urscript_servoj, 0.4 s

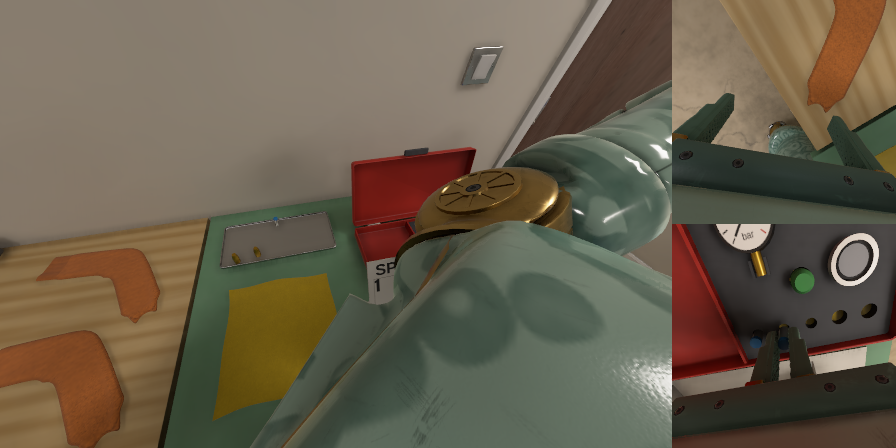R joints 61 133 -119 124 90 -36 43, 34 -539 850, -1 1 -100, -70 -71 0, 12. L joints 67 59 -65 123 98 -109 95, 455 260 949, 26 0 -97, 0 -100 0, 110. Torso joints 325. Base. Head -57 48. Camera 114 -66 1359, 36 -56 -74, -84 -54 0
servoj([1.0712, 2.3299, -2.0707, 2.1649, 1.5649, -0.6338, 0.7438]) # right
rq_move(227) # right
servoj([1.1760, 1.0229, -1.1355, 2.1461, 1.7171, -1.8995, 1.6505]) # left
rq_move(0) # left
set_torso([0.325])
set_base([0.000, 0.000, 0.0000])
set_head([-0.9957, 0.8364])

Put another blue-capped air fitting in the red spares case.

servoj([1.0857, 2.3052, -2.0992, 2.1503, 1.5279, -0.6164, 0.7693]) # right
rq_move(255) # right
set_base([0.000, 0.000, 0.0001])
